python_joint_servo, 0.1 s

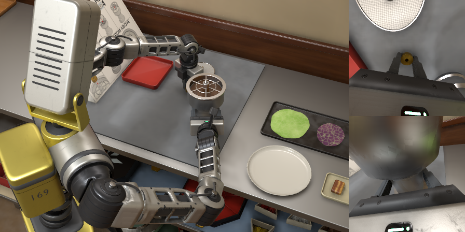R joints 58 10 -87 67 -138 -5 19, 552 158 82, 47 87 -17, 88 -47 0, 74. L joints 79 31 -94 40 -88 76 21, 588 339 26, 0 0 -100, 21 -98 0, 30. Torso joints 423. Base. Camera -73 -859 1250, 31 63 -71, 88 -47 -3
right.servo_j([1.009, 0.170, -1.520, 1.170, -2.406, -0.080, 0.331])
right.gripper.move(0.074)
left.servo_j([1.371, 0.549, -1.643, 0.690, -1.541, 1.327, 0.359])
left.gripper.move(0.030)
torso.move(0.423)
base.move(0.000, 0.000, 0.000)

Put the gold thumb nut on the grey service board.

right.servo_j([1.009, 0.169, -1.520, 1.168, -2.406, -0.082, 0.331])
right.gripper.move(0.064)
left.servo_j([1.366, 0.544, -1.643, 0.683, -1.542, 1.321, 0.356])
left.gripper.move(0.000)
